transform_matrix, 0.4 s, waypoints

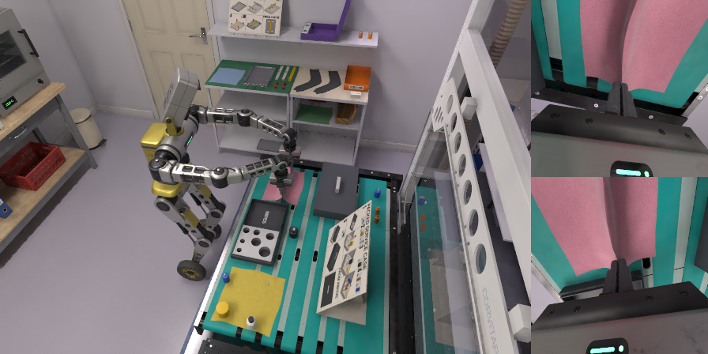R 614 -80 58, 6 0 -100, 100 -4 6, 2. L 622 129 58, 6 0 -100, -100 4 -6, 2. Base. Camera 826 -1231 1370, -18 68 -71, 98 21 -4
right matrix: 0.041 0.997 0.060 0.614 0.999 -0.041 -0.005 -0.080 -0.002 0.060 -0.998 0.058; gripper: 0.002
left matrix: -0.043 -0.997 0.056 0.622 -0.999 0.043 0.001 0.129 -0.003 -0.056 -0.998 0.058; gripper: 0.002
base: 0.000 0.000 0.000

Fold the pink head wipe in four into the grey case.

right matrix: 0.039 0.988 0.152 0.622 0.999 -0.039 -0.006 -0.081 0.000 0.152 -0.988 0.139; gripper: 0.000
left matrix: -0.043 -0.987 0.154 0.631 -0.999 0.044 0.002 0.128 -0.009 -0.153 -0.988 0.139; gripper: 0.000
